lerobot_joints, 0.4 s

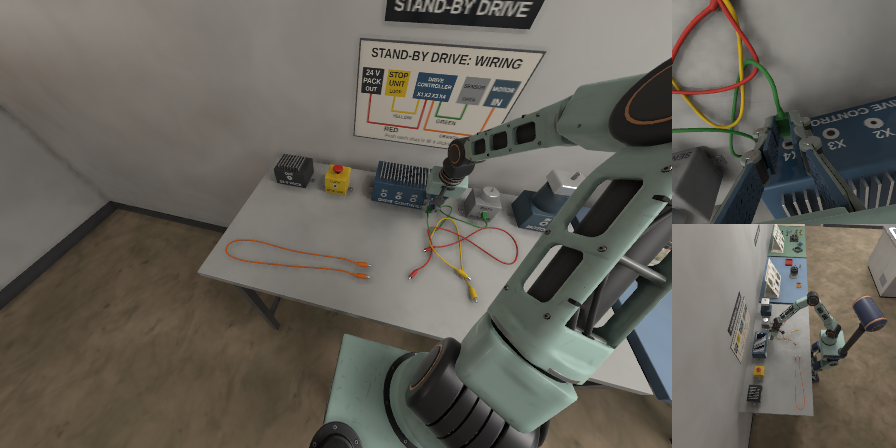R joints 30 38 34 104 -37 33 26, 586 -28 60, 25 1 -97, 0 100 1, 15. Torso joints 393. Base. Camera -7 154 642, 59 16 -79, 25 -97 0
{"j1.pos": 29.5, "j2.pos": 38.4, "j3.pos": 34.0, "j4.pos": 104.5, "j5.pos": -36.8, "j6.pos": 32.5, "j7.pos": 25.6, "grip.pos": 11, "t1.pos": 393.2, "forward.pos": 0.0, "left.pos": 0.0, "turn_left.pos": 0.0}

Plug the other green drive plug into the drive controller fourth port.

{"j1.pos": 29.0, "j2.pos": 39.7, "j3.pos": 33.8, "j4.pos": 102.0, "j5.pos": -36.9, "j6.pos": 32.3, "j7.pos": 25.1, "grip.pos": 0, "t1.pos": 393.2, "forward.pos": 0.1, "left.pos": 0.0, "turn_left.pos": 0.0}
